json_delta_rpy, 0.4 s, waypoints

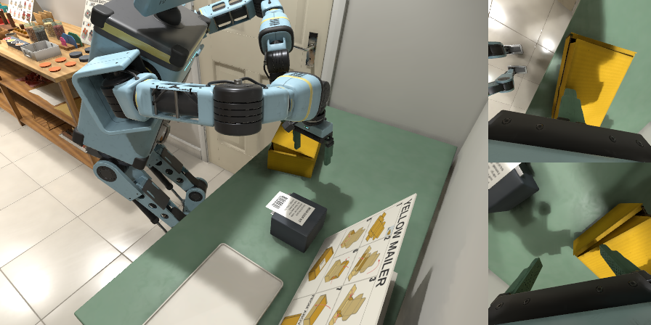R 561 -141 125, 11 2 -99, -72 69 -7, 110. L 470 46 132, 16 -3 -99, 96 -23 16, 0. Base. Camera 437 -924 715, -9 77 -64, 99 11 0

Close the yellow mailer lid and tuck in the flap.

{"right": {"position": {"x": 45.8, "y": 30.0, "z": -5.4}, "rotation": {"roll": -1.7, "pitch": 6.4, "yaw": -35.5}}, "left": {"position": {"x": -24.1, "y": 6.2, "z": -0.8}, "rotation": {"roll": -0.5, "pitch": -2.9, "yaw": 0.0}}, "base": {"forward": 0.0, "left": -0.1, "turn_left": 0.0}}
